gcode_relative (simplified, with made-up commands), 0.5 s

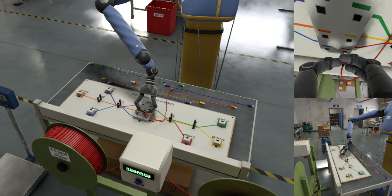R 813 -374 77, 64 -10 -76, 13 99 -2, 0, tips 0 -14 161, 15 0 157, -15 16 162. Base. Camera 1975 -197 1184, -76 -10 -64, -13 99 0

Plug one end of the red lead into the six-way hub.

G91 G1 X1.4 Y0.4 Z-3.3 A0.0 B0.1 C-0.3 S0.0
